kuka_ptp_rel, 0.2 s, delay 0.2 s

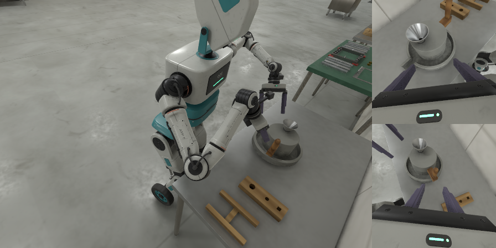R joints 60 30 -45 130 -116 98 31, 424 -33 1004, 39 44 -81, 75 -66 0, 60. L joints 65 96 -77 124 -76 44 -31, 409 309 903, 40 -47 -79, -76 -64 0, 128. Torso joints 335. Base. Camera 435 -739 1599, -36 62 -69, 82 57 8

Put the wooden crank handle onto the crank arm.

END
